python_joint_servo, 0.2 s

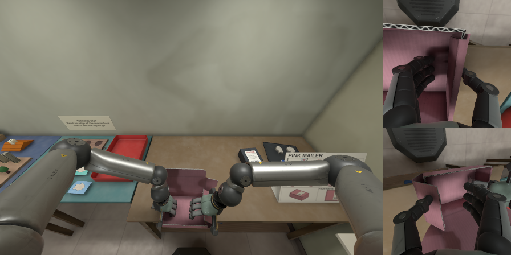R joints 65 41 -99 129 -58 -28 77, 315 -44 134, 1 36 -93, 2 93 36, 62, tips 0 -39 145, 23 41 147, 0 41 146, -23 40 147. L joints 74 27 -121 108 -59 -26 76, 357 141 22, 0 4 -100, 5 100 4, 49, tips 0 34 145, 23 -33 147, 0 -33 147, -23 -33 147. Torso joints 868. Base. Head 0 41. Camera 137 1 802, 75 0 -66, 0 -100 0
right.servo_j([1.140, 0.714, -1.720, 2.257, -1.016, -0.488, 1.350])
right.gripper.move(0.062)
right.move_thumb(0.000, -0.039, 0.145)
right.move_index(0.023, 0.041, 0.147)
right.move_middle(0.000, 0.041, 0.146)
right.move_ring(-0.023, 0.040, 0.147)
left.servo_j([1.294, 0.472, -2.119, 1.892, -1.035, -0.447, 1.333])
left.gripper.move(0.049)
left.move_thumb(0.000, 0.034, 0.145)
left.move_index(0.023, -0.033, 0.147)
left.move_middle(0.000, -0.033, 0.147)
left.move_ring(-0.023, -0.033, 0.147)
torso.move(0.868)
base.move(0.000, 0.000, 0.000)
head.move(0.000, 0.722)

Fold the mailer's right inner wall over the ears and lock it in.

right.servo_j([1.045, 1.011, -1.687, 2.273, -0.767, -0.329, 0.988])
right.gripper.move(0.064)
right.move_thumb(0.000, -0.040, 0.145)
right.move_ring(-0.023, 0.041, 0.147)
left.servo_j([1.278, 0.443, -2.129, 1.855, -1.048, -0.447, 1.342])
left.gripper.move(0.053)
left.move_index(0.023, -0.037, 0.148)
left.move_middle(0.000, -0.036, 0.149)
left.move_ring(-0.023, -0.042, 0.148)
torso.move(0.867)
head.move(0.000, 0.724)
